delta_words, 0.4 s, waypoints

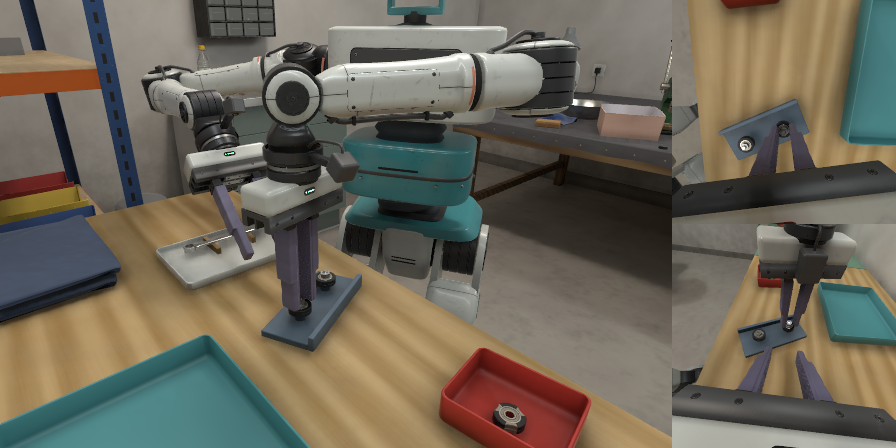R -109 300 583, 43 67 -60, -81 1 -58, 45. L -49 326 487, 0 100 -1, -63 0 -78, 20. Base. Camera 1175, 0 42 91, 100 0 0

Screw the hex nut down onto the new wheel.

R right 0 tipaway 0 L away 1 ccw 17 close 11 B500500500
